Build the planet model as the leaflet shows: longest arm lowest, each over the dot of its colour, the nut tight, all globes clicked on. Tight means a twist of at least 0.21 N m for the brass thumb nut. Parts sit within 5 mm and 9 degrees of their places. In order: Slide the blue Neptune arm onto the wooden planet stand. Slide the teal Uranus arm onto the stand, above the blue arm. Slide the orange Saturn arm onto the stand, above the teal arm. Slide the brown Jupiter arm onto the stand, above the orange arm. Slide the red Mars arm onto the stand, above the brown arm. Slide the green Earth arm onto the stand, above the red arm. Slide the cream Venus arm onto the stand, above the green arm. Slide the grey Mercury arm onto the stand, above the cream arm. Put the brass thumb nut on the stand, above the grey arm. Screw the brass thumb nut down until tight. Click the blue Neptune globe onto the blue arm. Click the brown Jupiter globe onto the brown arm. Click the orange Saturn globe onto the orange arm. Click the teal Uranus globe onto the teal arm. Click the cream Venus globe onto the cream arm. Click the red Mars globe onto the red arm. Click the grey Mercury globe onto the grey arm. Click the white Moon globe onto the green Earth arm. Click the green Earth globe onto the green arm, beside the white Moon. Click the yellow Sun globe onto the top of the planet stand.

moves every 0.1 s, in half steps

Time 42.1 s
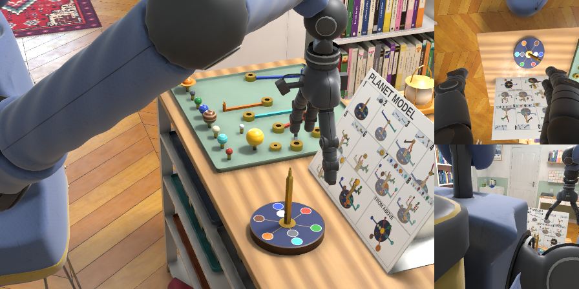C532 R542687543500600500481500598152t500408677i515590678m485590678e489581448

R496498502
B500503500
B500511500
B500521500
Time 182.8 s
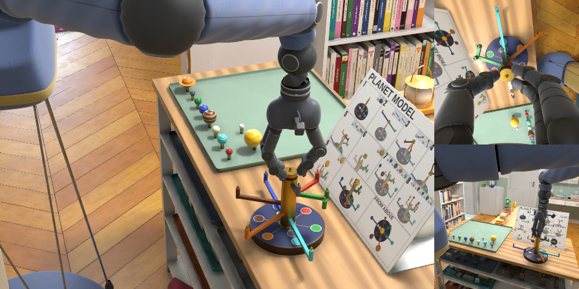C532 R535718573500600500400500509021t500475676i515518678m485520678e476596491

R497496504499594498500
R497496504500596500500e497510495
R497496504500596500500
R497496504500596500500
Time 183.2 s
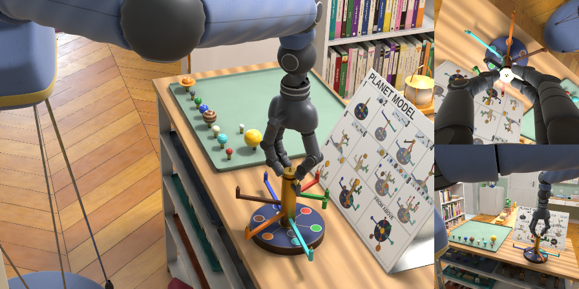C532 R535718573500600500431500572021t500475676i515518678m485519678e476598490

R497496504500596500500e497510495
R497496504499596498500
R497496504499594498500
R497496504500596500500e497510495
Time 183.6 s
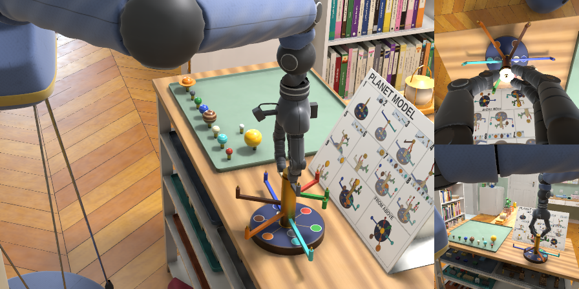C532 R535719573500600500496500600021t500475676i515518678m485519678e475600490

R497496504500596500500
R497496504500594500500
R497496504500596500500e497512495
R497496504499596498500
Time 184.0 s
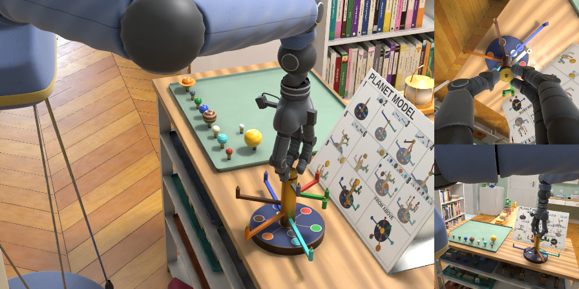C532 R535718573500600500563500578021t500475676i515517678m485519678e475602489

R497496504499596498500e499508498
R497496504502596499500
R498496501502594499500
R498496501500596500500e499512498
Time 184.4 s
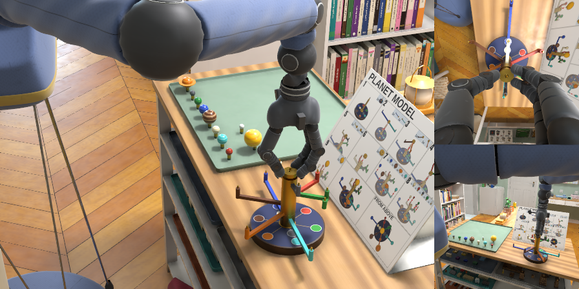C532 R535719573500600500598500517020t500475676i515517677m485519678e475604489

R496496502499596498500
R497496504499574498500e496502495
R496496502500536500500
hold
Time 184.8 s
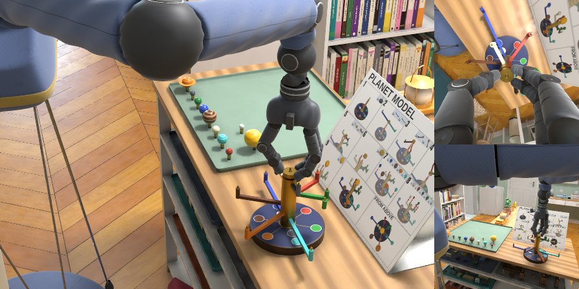C532 R535718573500600500597500474020t500476676i515517678m485520678e475604489

hold
Rt500506498i500496498m500495498
Rt500502499i500499499m500498499
Rt500499500i500501500m500501500
Rt500498500i500502500m500502500
Rt500497500i500503500m500503500
hold
Rt500499500
Rt500501500i500504500m500502500
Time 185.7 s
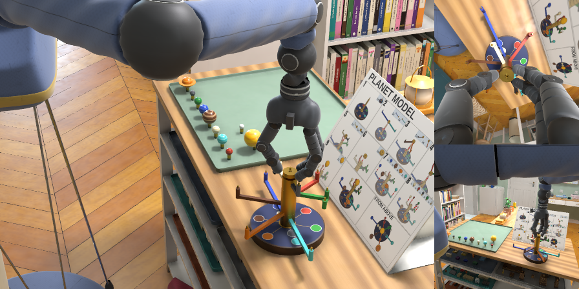C532 R535718573500600500597500475028t500472676i515521677m485523678e475604489

R499496503500498500500m500502500
R498494501500486500500e501490502
R498490501500468500500i500502500e498472501
R496490502500442500500e498476501
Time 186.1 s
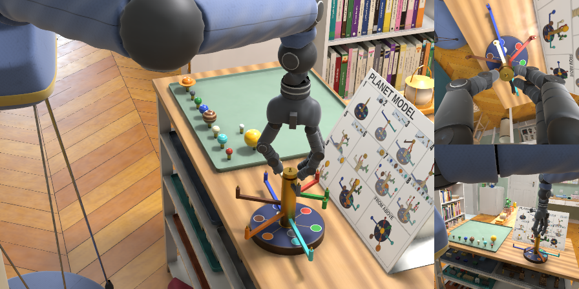C532 R535718573500600500600500492029t500473676i515525678m485525678e475601489

R496494502500418500500e497488499
R499496503500408500500
R498498501500404500500t500499500
R498498501500404500500e501494502
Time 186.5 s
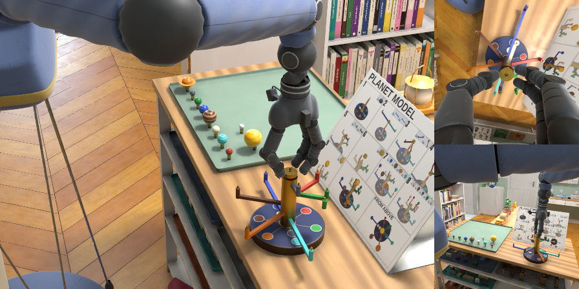C532 R535718573500600500582500558030t500473676i515525678m485525678e475599490

R498496501500404500500
R499494503500404500500
R496496502500404500500e502496504
R496498502500404500500
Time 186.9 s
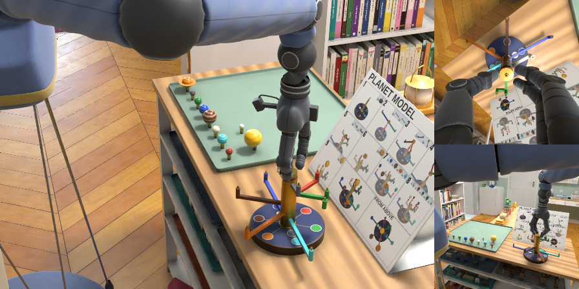C532 R535717573500600500523500597030t500473676i515525678m485525678e475597490

R498496501500404500500e502492504
R498498501500406500500
R496496502500406500500e498488501
R496498502500408500500e500504500
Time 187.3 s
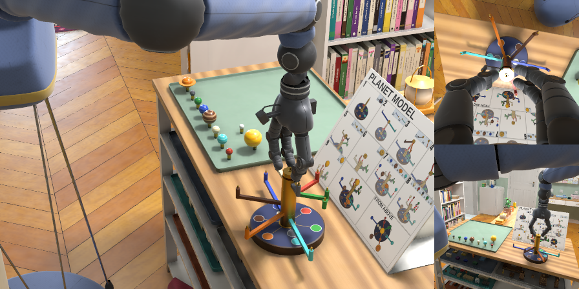C532 R535717573500600500454500589030t500473676i515525678m485525678e476595491

R499494503500408500500
R498498501500406500500
R498496501500406500500e502496504
R496496502500406500500
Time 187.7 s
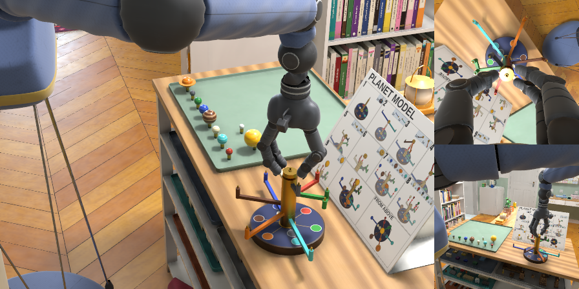C532 R535717573500600500407500538030t500473676i515525678m485525678e476595491

R497496504500404500500e502490504
R496498502500404500500
R499496503500406500500e502492504
R498496501500404500500
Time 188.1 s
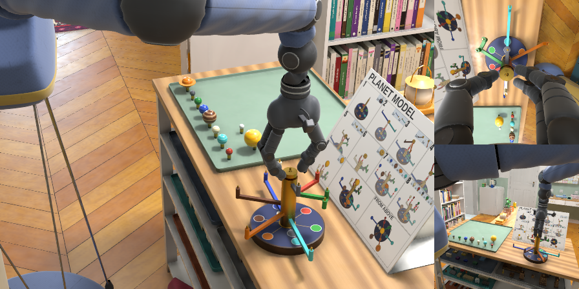C532 R535717573499600500406500467030t500473676i515525678m485525678e476592492

R496496502500404500500e498490501
R496498502500404500500
R499496503500404500500e502492504
R499496503500404500500
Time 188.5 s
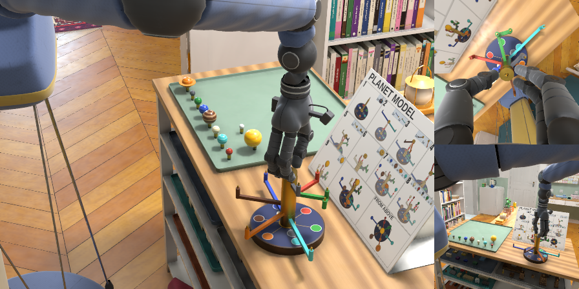C532 R535717573500600500451500413030t500473676i515525678m485525678e476590493

R498496501500406500500e498488501
R496498500500406500500
R496496502500406500500
R496496502500406500500e503492505
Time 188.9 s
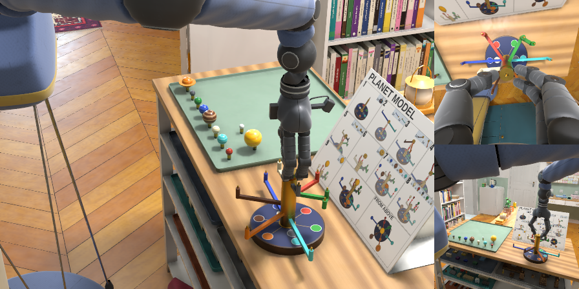C532 R535717573500600500521500402030t500473676i515525678m485525678e476587493

R498496501500406500500
R499498503500410500500
R497502504500432500500e501510497
R496504502500458500500e497522490
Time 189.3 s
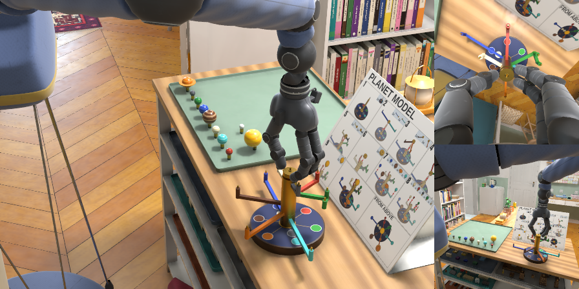C532 R535718573500600500571500429030t500473676i515525678m485525678e477586494

R498502501500480500500
R498498501
hold
hold
Rt500504500i500496500m500495500
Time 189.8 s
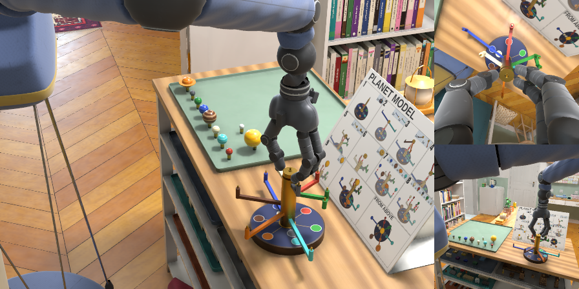C532 R535718573500600500574500433030t500472676i515525678m485525678e476588493

hold
Rt500504500
Rt500499500i500496500m500495500
Ri500496501m500495500
Rm500499500
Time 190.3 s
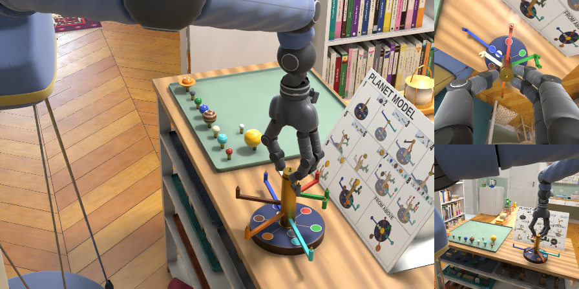C532 R535718573500600500574500433025t500473677i515520678m485519678e476588493

Rt500502500i500501500m500499500
Rt500506498i500499498m500497498
Rt500510497i500496497m500494497
Rt500508498i500496498m500495498
R498496501500508500500i500496499
R498496501500544500500m500494498
R498496501500578500500i500496499
